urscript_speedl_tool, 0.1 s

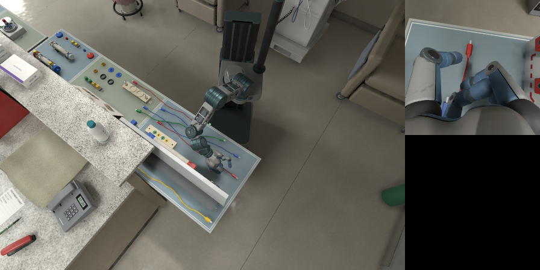R 91 1394 405, 56 76 -33, -82 44 -38, 59, tips 0 -39 158, -16 0 126, 0 39 158, 23 0 96. Base. Camera 2247, -3 91 41, 100 3 0

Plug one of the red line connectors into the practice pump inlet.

speedl(in_tool([-0.019, 0.046, 0.060, 0.10, -0.07, -0.05]), a=5)
rq_move(163)
set_thumb([0.000, 0.000, 0.000])
set_index([0.000, 0.000, 0.000])
set_middle([0.000, 0.000, 0.000])
set_ring([0.000, 0.000, 0.000])
set_base([0.000, 0.000, 0.00])
